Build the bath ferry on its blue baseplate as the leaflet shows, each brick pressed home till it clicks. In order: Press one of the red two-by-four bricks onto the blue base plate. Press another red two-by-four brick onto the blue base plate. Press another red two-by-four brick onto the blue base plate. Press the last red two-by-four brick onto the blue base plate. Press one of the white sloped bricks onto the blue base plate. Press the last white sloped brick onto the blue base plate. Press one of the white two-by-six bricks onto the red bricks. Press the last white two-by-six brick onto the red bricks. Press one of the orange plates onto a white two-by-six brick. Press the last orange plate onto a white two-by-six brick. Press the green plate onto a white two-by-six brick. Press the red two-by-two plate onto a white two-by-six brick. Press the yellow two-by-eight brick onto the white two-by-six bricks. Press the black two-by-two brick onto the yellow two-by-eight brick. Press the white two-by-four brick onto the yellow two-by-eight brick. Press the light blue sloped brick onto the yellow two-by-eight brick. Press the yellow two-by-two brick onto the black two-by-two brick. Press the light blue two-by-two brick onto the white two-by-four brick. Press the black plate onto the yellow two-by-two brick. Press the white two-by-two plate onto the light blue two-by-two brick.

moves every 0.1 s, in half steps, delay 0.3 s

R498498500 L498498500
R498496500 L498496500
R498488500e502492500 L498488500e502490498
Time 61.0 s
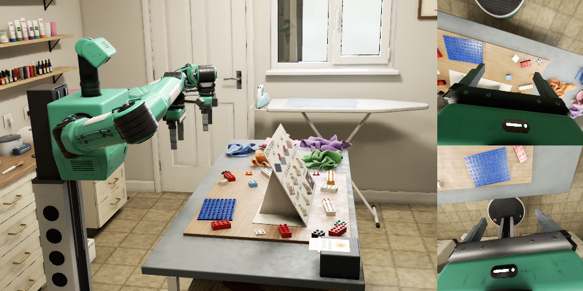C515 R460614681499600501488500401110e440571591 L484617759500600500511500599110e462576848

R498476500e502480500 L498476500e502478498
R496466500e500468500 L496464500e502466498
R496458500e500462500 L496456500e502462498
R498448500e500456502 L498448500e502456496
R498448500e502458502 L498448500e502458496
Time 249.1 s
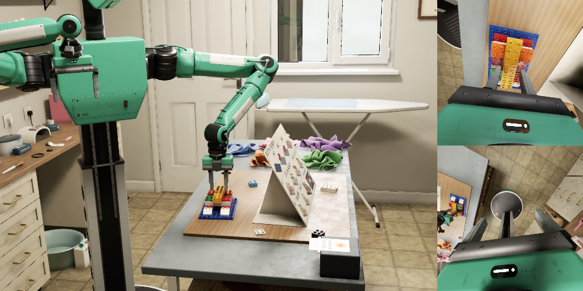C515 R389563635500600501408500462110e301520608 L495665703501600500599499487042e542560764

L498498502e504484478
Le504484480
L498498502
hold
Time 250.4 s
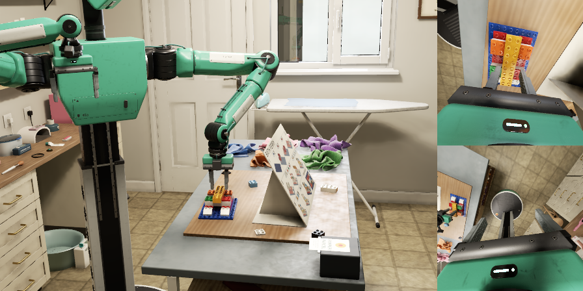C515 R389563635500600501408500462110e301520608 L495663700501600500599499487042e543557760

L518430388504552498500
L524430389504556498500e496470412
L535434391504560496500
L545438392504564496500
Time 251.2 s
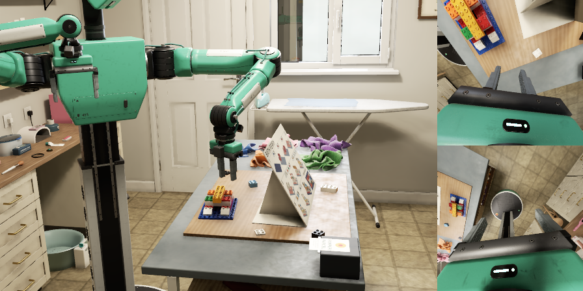C515 R389563635500600501408500462110e301520608 L505637658504600504568500427042e543549732

L620488453499568494500e497500486
L626498467499568494500e497500490
L631510478499566494500
L629520487497564492500
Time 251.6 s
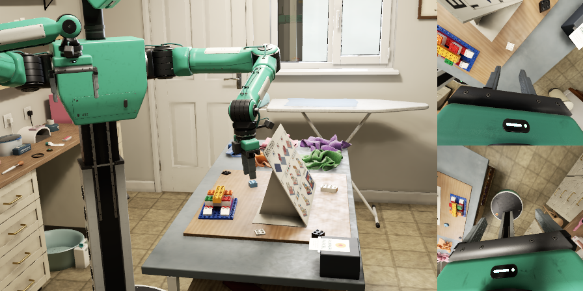C515 R389563635500600501408500462110e301520608 L525630640509600503526501403042e541546724

L624542495497562494500
L612566500497558494500
L593590502497554494500e490548479
L571608504497548494500e485558471
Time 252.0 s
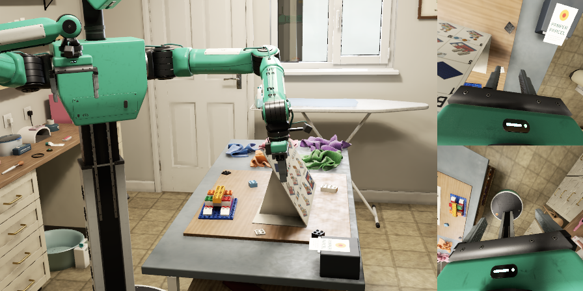C515 R389563635500600501408500462110e301520608 L552632634512599497478500403042e541548723

L547618506497536494500e483570463
L527618506498524496500e478574460
L510598505e477562466
L503572506e479548472
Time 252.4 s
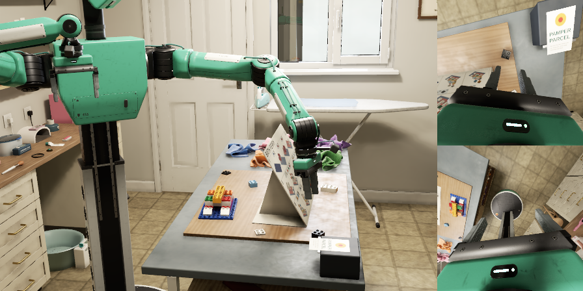C515 R389563635500600501408500462110e301520608 L572650633512599491442500419042e539557719

L498542504
L496516504
L496502502
hold
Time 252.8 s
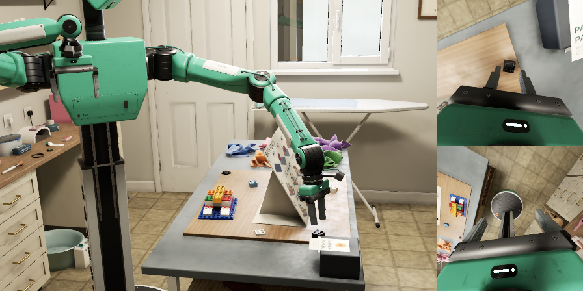C515 R389563635500600501408500462110e301520608 L577671634513599489433500425042e535570713

hold
hold
hold
hold
L496496500
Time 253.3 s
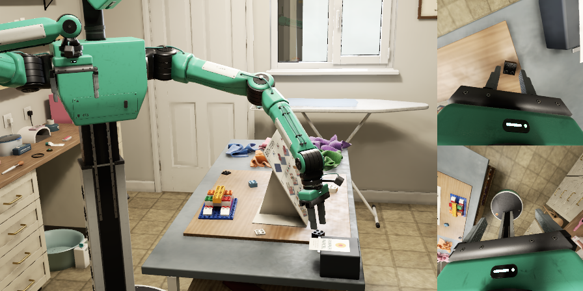C515 R389563635500600501408500462110e301520608 L577673634513599489433500425042e535571713

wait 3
L496504502
L496512502
L498522502
L498528502
L496526502
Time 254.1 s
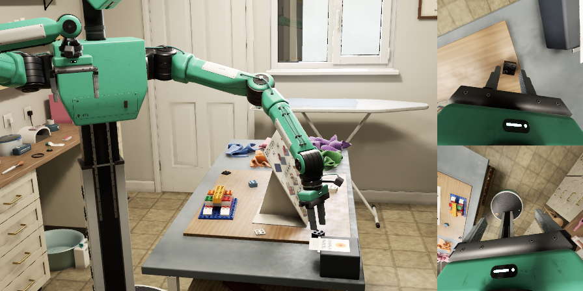C515 R389563635500600501408500462110e301520608 L576674634513599489433500425042e535571712

L496518502
hold
hold
hold
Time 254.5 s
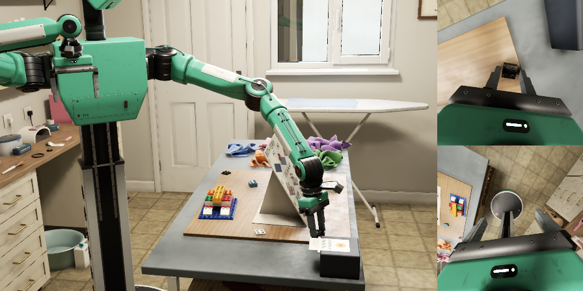C515 R389563635500600501408500462110e301520608 L576680634513599489433500425042e532576710

hold
L498498500500500500479
hold
L496496502
L496496502
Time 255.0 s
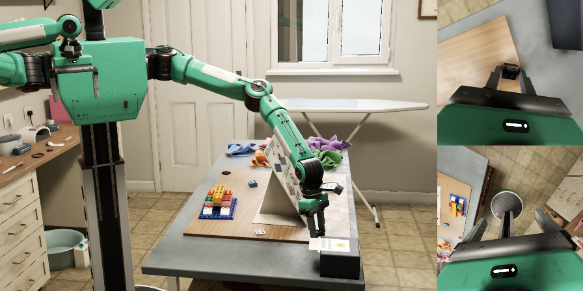C515 R389563635500600501408500462110e301520608 L576680634513599489433500425042e532577710

L498494502
L498482502
L496468502
L494458503
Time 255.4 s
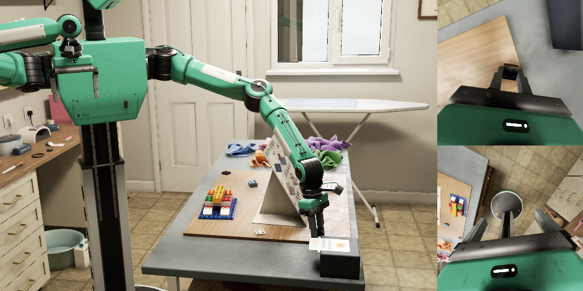C515 R389563635500600501408500462110e301520608 L576681634513599489433500425030e532577710

L490454503
L478440504e516458519
L462426505e520446526
L446408507e521438538
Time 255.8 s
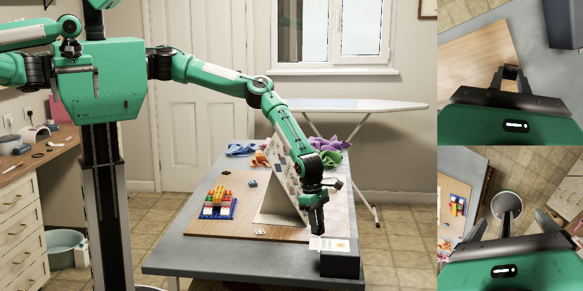C515 R389563635500600501408500462110e301520608 L576676634513599489433500425030e534573712

L432398508e520436540
L420394503
L412400500
L403410493
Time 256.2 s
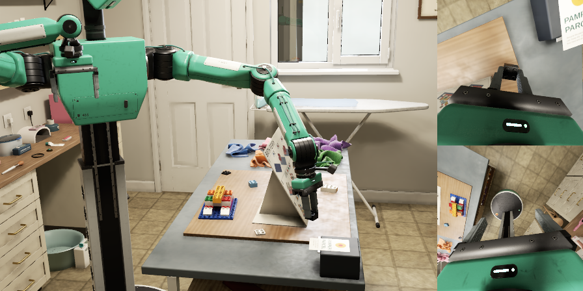C515 R389563635500600501408500462110e301520608 L569661635513598489433500425030e539562720

L393424489
Re502502500 L383444492e497474486
L375464499e494476476
L375488519
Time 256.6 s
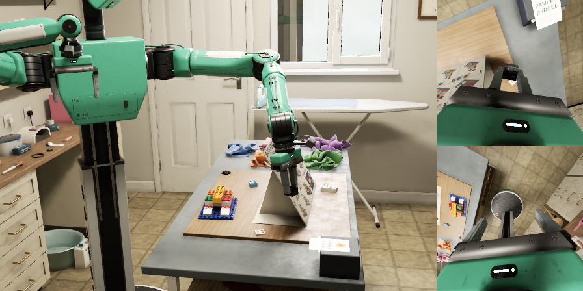C515 R389563635500600501408500462110e301520608 L551640634513598488434500425030e542551727

L381504545
L400516577
L421522601
L440524616
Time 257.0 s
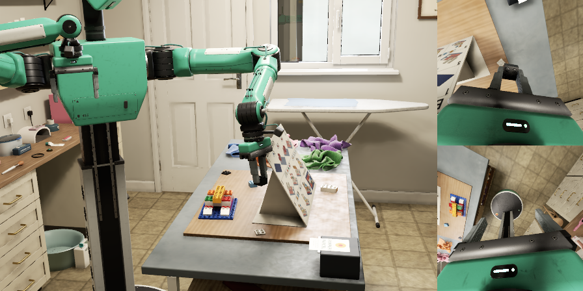C515 R389563635500600501408500462110e301520608 L526632634513598489434500425030e541546725

L452522621e508512572
L463522624500496500500e507506582
L469524623500488500500
L472524617502478500500
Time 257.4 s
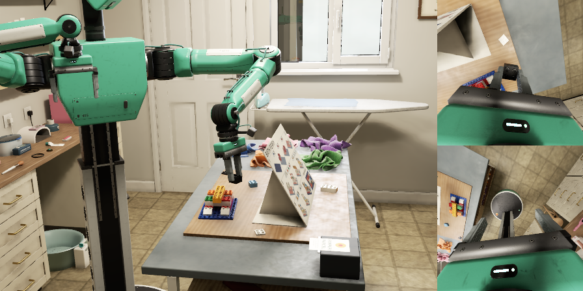C515 R389563635500600501408500462110e301520608 L509637653513598488434500425030e543549735

L477522608502468500500
L483522600500462500500
L484522594500462500500
L484526590500462500500
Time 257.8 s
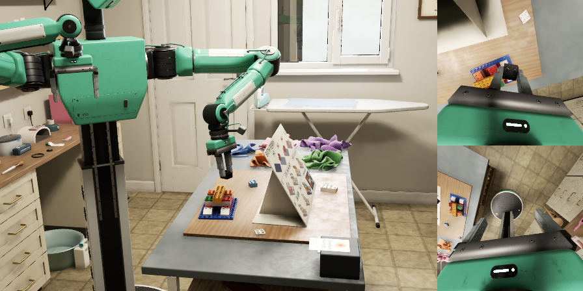C515 R389563635500600501408500462110e301520608 L502642679514598489440500420030e544551753

L486530588502464502500
L487540583502466502500
L490548573500470500500
L492550549500478500500
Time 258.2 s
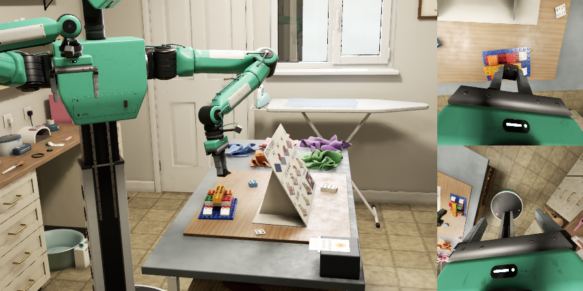C515 R389563635500600501408500462110e301520608 L498647699517598494465500406030e542554768

L496546522500488500500
L497530506
L498512500
hold
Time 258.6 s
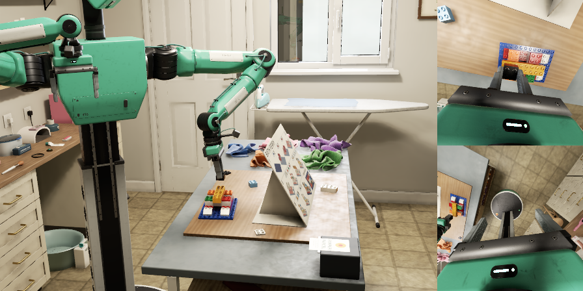C515 R389563635500600501408500462110e301520608 L497657714517599498486500401030e540555774

hold
hold
hold
hold
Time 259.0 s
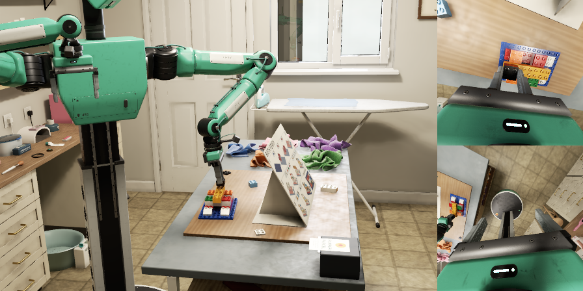C515 R389563635500600501408500462110e301520608 L497661715517599498488500401030e541557772

hold
hold
L498500500
hold
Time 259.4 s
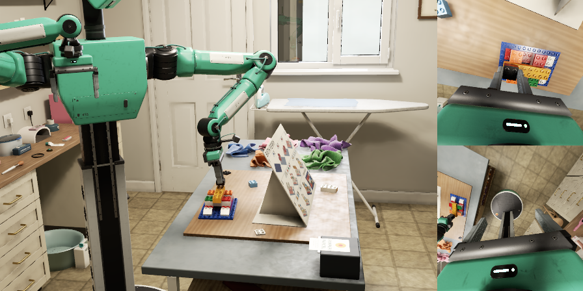C515 R389563635500600501408500462110e301520608 L497661715517599498488500401030e541557772

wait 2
L494504505
L493510507500498500500
L494510505e500512500
L496508502
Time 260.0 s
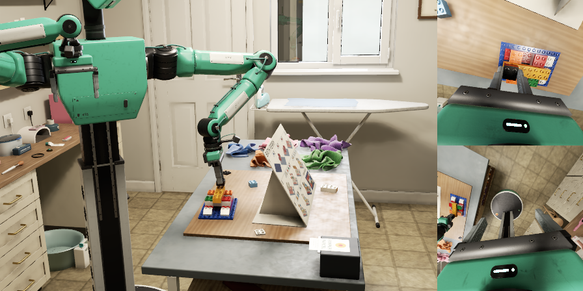C515 R389563635500600501408500462110e301520608 L497661714517599498488500401030e541557772

L498506504
hold
hold
hold
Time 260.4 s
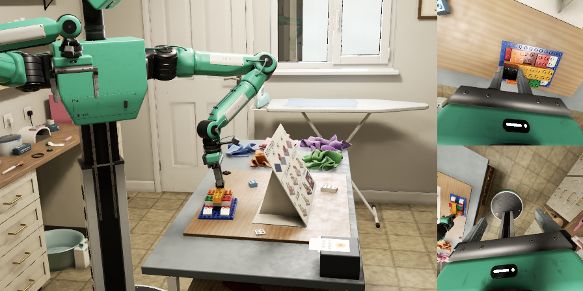C515 R389563635500600501408500462110e301520608 L496664715517599498488500401030e541559771

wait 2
L500498502
hold
L500500502
L500502502
L500504502
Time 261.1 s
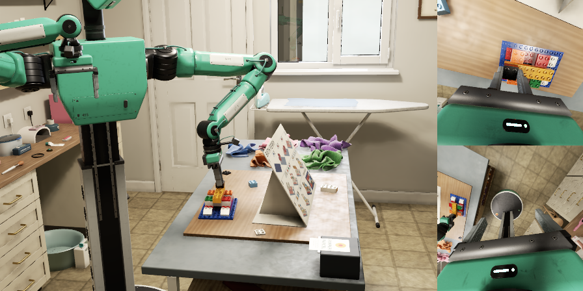C515 R389563635500600501408500462110e301520608 L496664715517599498488500401030e541559771

L500512502
L500524502
L498526502
hold
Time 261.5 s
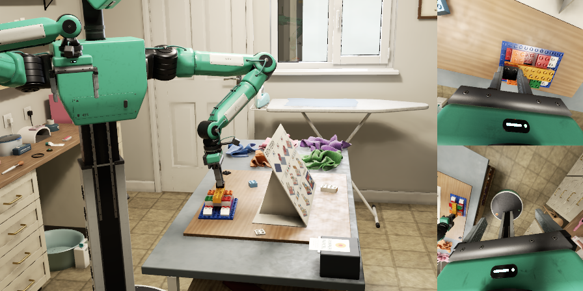C515 R389563635500600501408500462110e301520608 L496664715517599498488500401030e541559772

L498508502
L498494502
L498490502500500500500
hold
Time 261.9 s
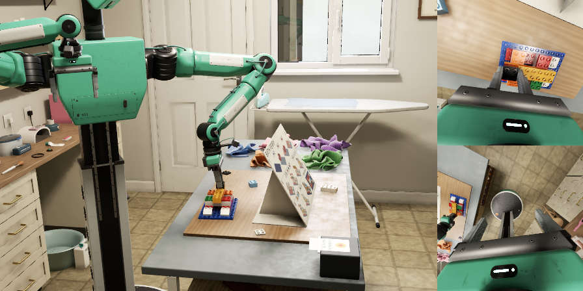C515 R389563635500600501408500462110e301520608 L496666715518598498488500401031e541560770

hold
hold
hold
hold
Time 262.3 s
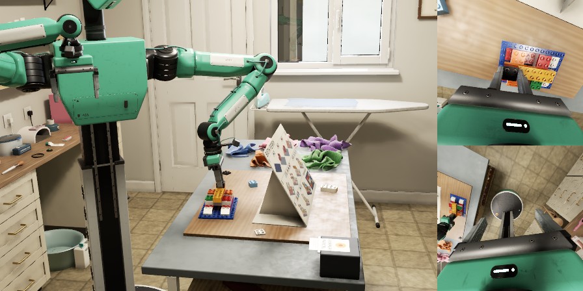C515 R389563635500600501408500462110e301520608 L496665715517599498488500401031e541559771

L498498500500500500511
hold
hold
hold
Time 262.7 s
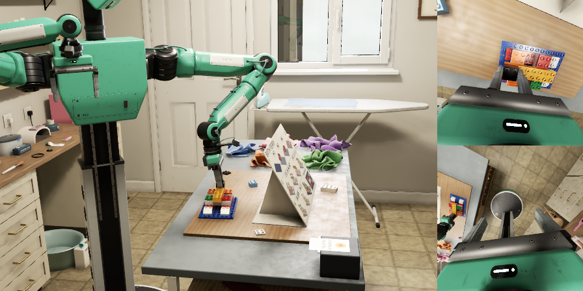C515 R389563635500600501408500462110e301520608 L496665715517599498488500401032e541559771

L498490502
L498476502
L504458504500494500500
L517438509500486502500
L533418515500474502500
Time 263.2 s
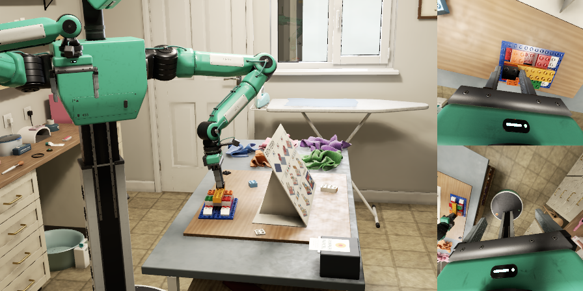C515 R389563635500600501408500462110e301520608 L496664715517599498488500401042e541559771

L550400522500462502500
L560388523500454502500
L566384524498448502500e443476605
L570386524498444502500e443490587
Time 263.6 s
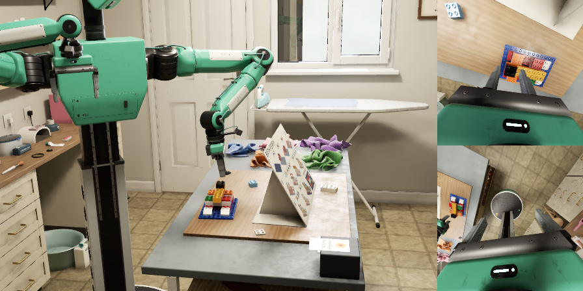C515 R389563635500600501408500462110e301520608 L500652717516599500499500400042e538553783

L576388523500440502500e452502571
L584394523500438502500
L590400522498436502500
L598412521498434502500
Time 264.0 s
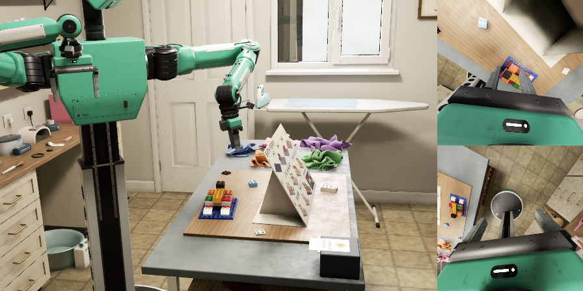C515 R389563635500600501408500462110e301520608 L514628722513599505535500406042e526547806

L610428518498434502500e502508500
L622452515498432502500e513510487
L630478513496430500500e520504476
L629508509496430500500e525500468
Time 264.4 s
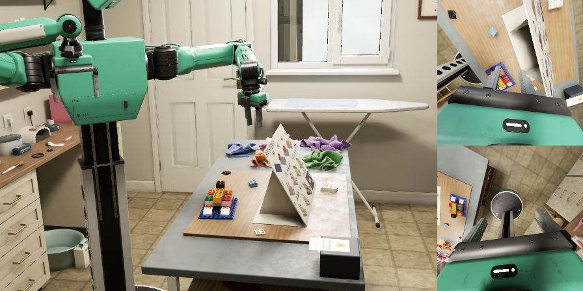C515 R389563635500600501408500462110e301520608 L533608727508599508573500432042e520548814

L627532507498430498500e533498461
L621552509498432498500e534498457
L615566512496432498500e532498455
L608578517496432496500e532500453
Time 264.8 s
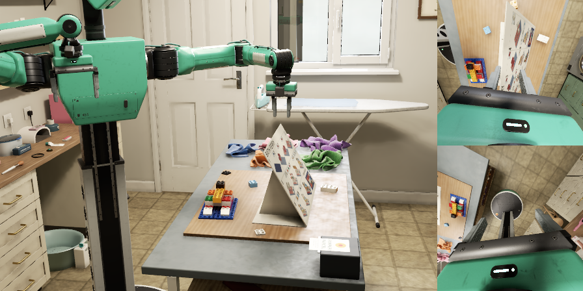C515 R389563635500600501408500462110e301520608 L560602730501600507597501476042e523549810

L600586521498434496500e532502449
L588596522498436496500e529504447
L574608524497438494500
L556618521497442494500
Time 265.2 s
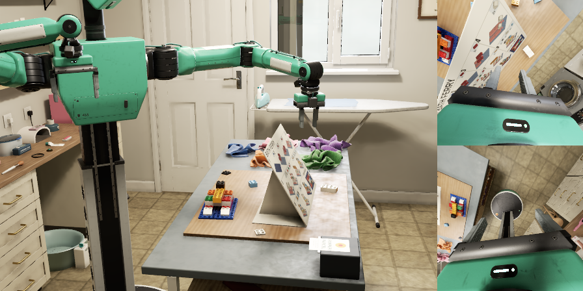C515 R389563635500600501408500462110e300520608 L585616732497600505597501526042e529549801

L540628519497444494500
L525630516500448496500
L515628511500454496500e527528421
L507612505500462496500e523532424
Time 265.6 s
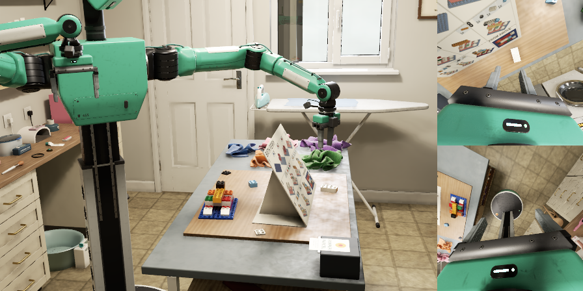C515 R389563635500600501408500462110e300520608 L601638736497600501576501565042e535550790

L500588504500472496500e515530438
L498556504500484498500e508528457
L496528502500494498500e504516476
L496508502
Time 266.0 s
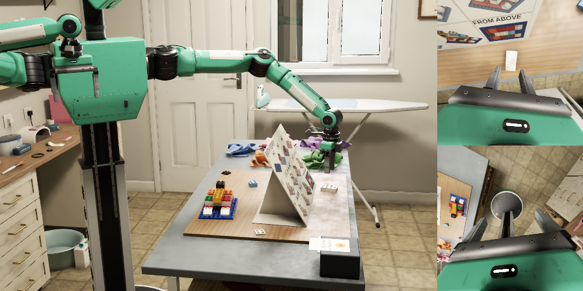C515 R389563635500600501408500462110e300520608 L606664739499600500549500587042e540555775

hold
hold
L496498500
hold
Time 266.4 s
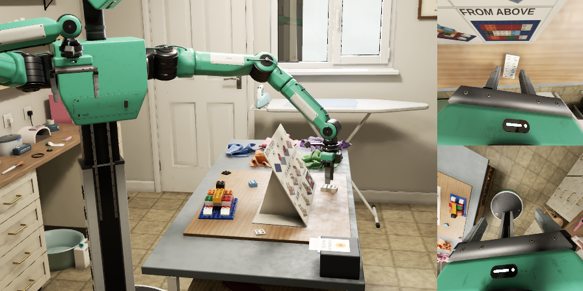C515 R389563635500600501408500462110e300520608 L606673739500600500542500591042e541558770

L498502500
L498508502
L498518502
L498526502
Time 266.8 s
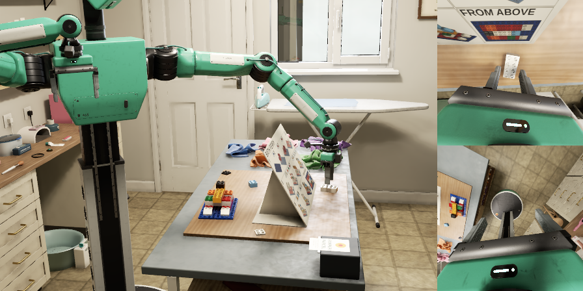C515 R389563635500600501408500462110e300520608 L606673739500600500543500590042e541558770

L496528502
L496522502
L496512500
L496504500
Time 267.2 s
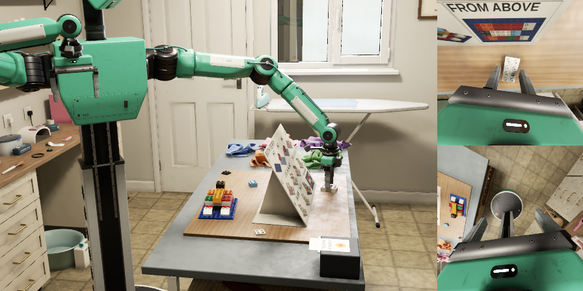C515 R389563635500600501408500462110e300520608 L606678739500600500543500590042e542561767

hold
hold
hold
hold
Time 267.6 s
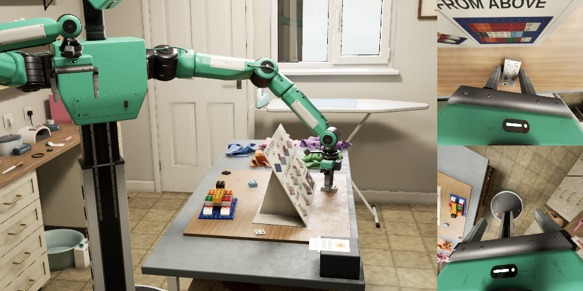C515 R389563635500600501408500462110e300520608 L606681739500600500543500590042e542564765

hold
L498494502
hold
hold
hold
L498498500500500500479
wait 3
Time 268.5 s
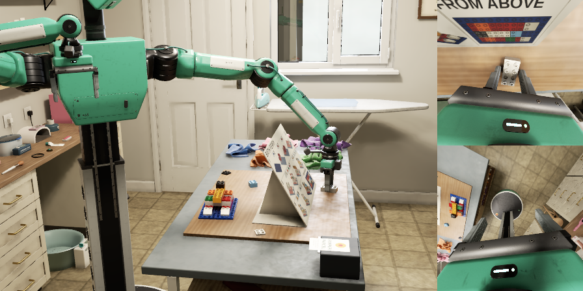C515 R389563635500600501408500462110e300520608 L606680739500600500543500590042e542563765

L496488500
L496476500
L496456500
L492436497
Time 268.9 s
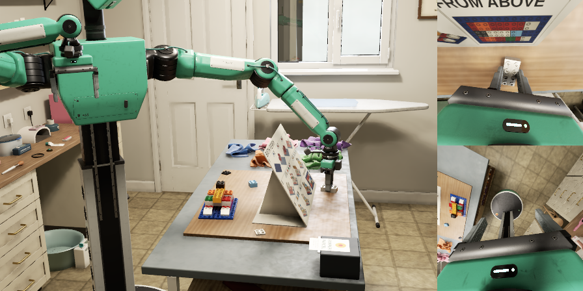C515 R389563635500600501408500462110e300520608 L606681739500600500543500590030e542564765

L485416489
L472404480
L463392471
L455384468
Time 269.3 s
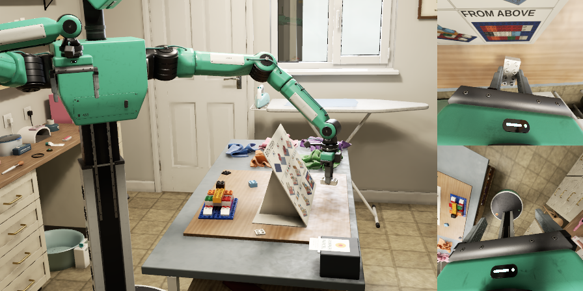C515 R389563635500600501408500462110e300520608 L605670738500600500543500590030e541558771

L451380466
L447380465
L441382465
Re502498500 L435384466e481502536
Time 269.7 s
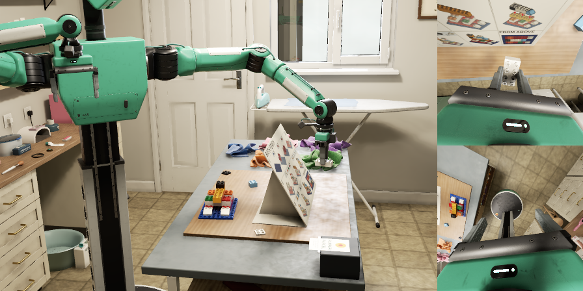C515 R389563635500600501408500462110e300520608 L598648732501600500543500590030e537551786

L429388466e485506529
L423392469e488504523
L411402472500504502500e490502519
L399412475500512502500e489502517
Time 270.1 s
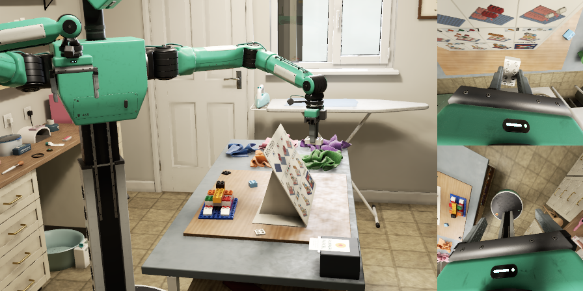C515 R389563635500600501408500462110e300520608 L586623725501600500542500591030e532549797

L394430479500522502500e489504517
L392452485500530502500
L395474489500536504500
L399490491500540504500
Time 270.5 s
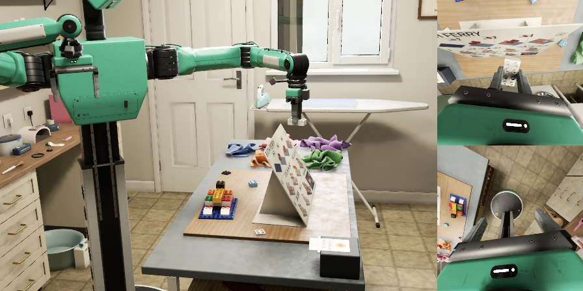C515 R389563635500600501408500462110e300520608 L567603719501600500547499588030e528550803

L405502490500542502500
L409512490500540502500
L415522487500540502500e502504496
L420528485500540502500
